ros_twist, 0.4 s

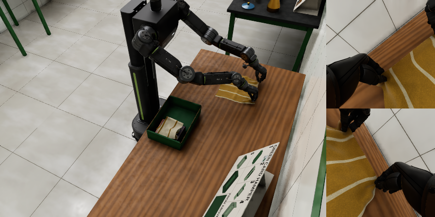R 705 -24 839, 25 -10 -96, 91 38 19, 0, tips 12 38 105, 19 43 106, 4 38 105, -11 38 102, -23 39 92. L 703 155 836, 13 -11 -99, -99 -1 -13, 0, tips 13 -32 105, 19 -43 106, 4 -41 107, -11 -38 102, -24 -40 92. Base. Camera 825 -1242 2075, -35 56 -75, 88 47 -7

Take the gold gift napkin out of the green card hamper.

right_twist: {linear: {x: 0.023, y: 0.000, z: -0.022}, angular: {x: 0.09, y: -0.03, z: -0.13}}
right_gripper: {position: 0.000}
right_thumb: {thumb_x: 0.000, thumb_y: 0.000, thumb_z: 0.000}
right_index: {index_x: 0.000, index_y: 0.000, index_z: 0.000}
right_middle: {middle_x: 0.000, middle_y: 0.000, middle_z: 0.000}
right_ring: {ring_x: 0.000, ring_y: 0.000, ring_z: 0.000}
right_little: {little_x: 0.000, little_y: 0.000, little_z: 0.000}
left_twist: {linear: {x: 0.023, y: 0.001, z: -0.020}, angular: {x: 0.00, y: -0.03, z: 0.02}}
left_gripper: {position: 0.000}
left_thumb: {thumb_x: 0.000, thumb_y: 0.000, thumb_z: 0.000}
left_index: {index_x: 0.000, index_y: 0.000, index_z: 0.000}
left_middle: {middle_x: 0.000, middle_y: 0.000, middle_z: 0.000}
left_ring: {ring_x: 0.000, ring_y: 0.000, ring_z: 0.000}
left_little: {little_x: 0.000, little_y: 0.000, little_z: 0.000}
cmd_vel: {linear: {x: 0.000, y: 0.000}, angular: {z: 0.000}}
